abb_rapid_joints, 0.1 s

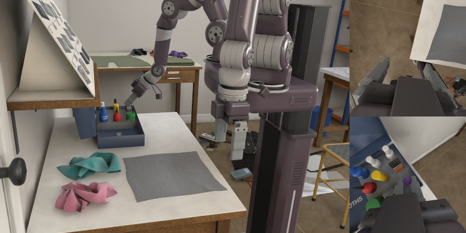R joints 47 26 74 71 -27 -31 8, 393 -463 76, 57 -26 -78, -43 -90 -1, 21. L joints 43 23 1 145 0 10 -43, 237 355 221, 0 0 -100, 1 -100 0, 94. Torso joints 786. Base. Camera 554 1064 574, -23 -91 -35, -97 23 3
T_ROB_R: MoveAbsJ [46.6,25.8,74.0,71.0,-27.5,-30.8,7.5], vmax, fine, tool0;
T_ROB_R: g_MoveTo 21.3;
T_ROB_L: MoveAbsJ [43.4,23.2,1.4,145.3,0.0,10.0,-42.8], vmax, fine, tool0;
T_ROB_L: g_MoveTo 94.0;
Set_torso [786.1];
Set_base [0.0,0.0,0.0];

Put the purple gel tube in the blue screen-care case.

T_ROB_R: MoveAbsJ [46.5,27.5,75.0,68.6,-27.2,-31.1,7.3], vmax, fine, tool0;
T_ROB_R: g_MoveTo 19.5;
T_ROB_L: MoveAbsJ [43.4,23.4,1.3,145.4,-0.1,9.9,-42.7], vmax, fine, tool0;
Set_torso [787.0];
